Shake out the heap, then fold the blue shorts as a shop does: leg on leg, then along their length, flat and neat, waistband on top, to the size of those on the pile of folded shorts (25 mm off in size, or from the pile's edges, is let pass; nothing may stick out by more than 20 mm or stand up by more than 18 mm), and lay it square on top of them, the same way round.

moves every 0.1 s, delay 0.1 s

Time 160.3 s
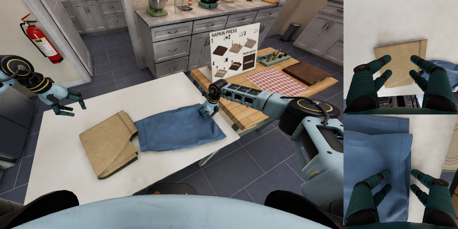C554 R554648356500600500590500543042t519471631i519529631m481529631r481471631e592567294 L390603332514598510580482557038t519527631i519473631m481473631r481527631e374552249 E500554

R501503499
hold
Rt500504500i500494499m500494499r500506499
Rt500513497i500480495m500480495r500520495
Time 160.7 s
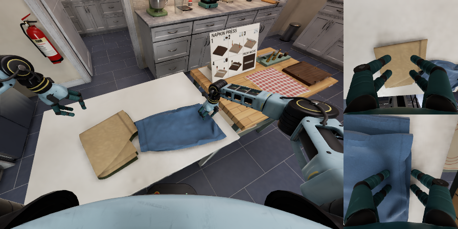C554 R554649356500600500590500543041t519471631i519528631m481528631r481472631e592567295 L390603332515598510580482557038t519527631i519473631m481473631r481527631e374552250 E500554

Rt500521493i500468488m500468488r500532488
R502502499t500520493i500471488m500471488r500530488
Rt500514496i500481492m500481492
R501501498t500505501i500495500m500492499r500509498
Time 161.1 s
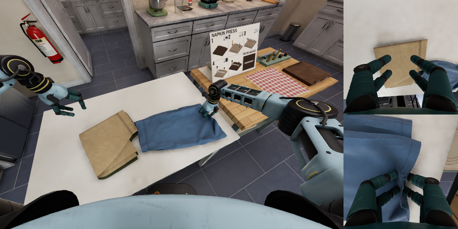C554 R554649356500600500590500543000t519489627i519505625m481508625r481492626e592567294 L390603332514598510580482557038t519527631i519473631m481473631r481527631e374552250 E500554

Rt500502502i500499502m500497501r500504501
R501502499t500500501i500501502m500499501r500502501
Rt500500501i500502502m500500501r500501501
Rt500499501i500503502m500501501r500499501
Rm500501501r500498501
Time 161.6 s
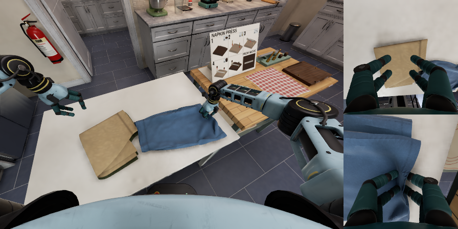C554 R554649356500600501590500543004t519489629i519508628m481511628r481491628e592567295 L390603332515598510580482557038t519527631i519473631m481473631r481527631e374552250 E500554

Rt500497502i500505502m500503502r500496502
Rt500498501i500501501m500501501r500498502
Rt500503499i500492497m500492497r500506498
Rt500509497i500483492m500483493r500514494
Rt500509497i500484493m500484493r500514494
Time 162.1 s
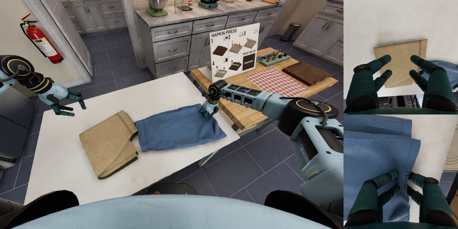C554 R554649356500600501590500543002t519489629i519508629m481510629r481492628e592567295 L390603332515598510580482557038t519527631i519473631m481473631r481527631e374552250 E500554

R501501499t500515493i500477486m500476486r500523487
R501502499t500519489i500471480m500470480r500529481
Rt500520489i500470479r500529480
hold
Rr500529480
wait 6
R501500499
R503498500
R506497501
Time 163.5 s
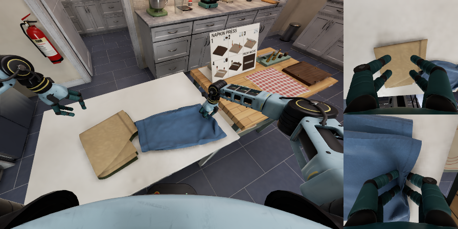C554 R554649356500600500590500543000t519490629i519506628m481508629r481493628e592567295 L390603332515598510580482557038t519527631i519473631m481473631r481527631e374552250 E500554

R510496503
R512496504
R514497505
R514498505
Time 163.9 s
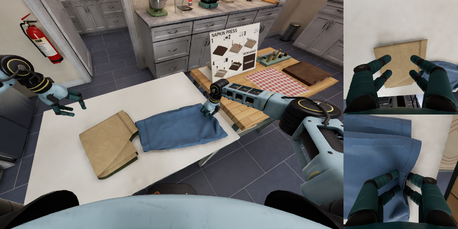C554 R557648357500600500590500543000t519490629i519506628m481508629r481493628e593567294 L390603332514598510580482557038t519527631i519473631m481473631r481527631e374552249 E500554

R515499505
R515500506
R516500506
R516500507
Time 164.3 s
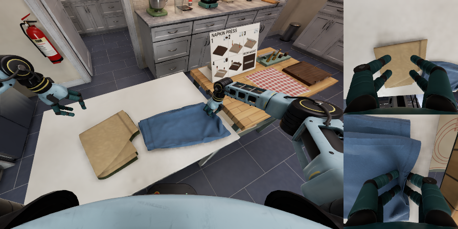C554 R562648360500600500590500543000t519490629i519506628m481508629r481493628e593567294 L390603332514598510580482557038t519527631i519473631m481473631r481527631e374552249 E500554

R515499506
R512499504
R508499502
hold
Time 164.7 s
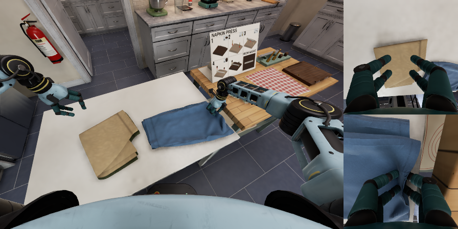C554 R566647362500600500590500543000t519490629i519506628m481508629r481493628e593567294 L390603332514598510580482557038t519527631i519473631m481473631r481527631e374552249 E500554

hold
R501500499
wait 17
Rt500515493i500477486m500477486r500522487
Rt500503499i500495497m500493497r500506498
Rt500493502i500509502m500508502r500491502
Rt500491503i500512503m500511503r500488503
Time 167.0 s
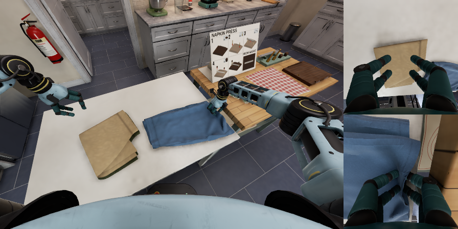C554 R567648362500600500590500543001t519490629i519507629m481509629r481492628e593567294 L390603332514598510580482557038t519527631i519473631m481473631r481527631e374552249 E500554

Rt500491503i500513503m500512503r500487503
Rt500496501i500511502m500511502r500493502
Rt500499500i500509501m500509501r500498501
Rt500497499i500512500m500511500r500497500
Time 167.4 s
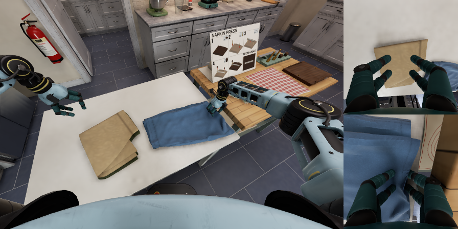C554 R566648362500600501590500543020t519481632i519517631m481517631r481481631e593567294 L390603332515598510580482557038t519527631i519473631m481473631r481527631e374552250 E500554

Rt500490500i500520499m500519499r500490500
Ri500520499m500520499
Rt500493500i500519499m500519499r500490500
Rt500496500i500516499r500493500
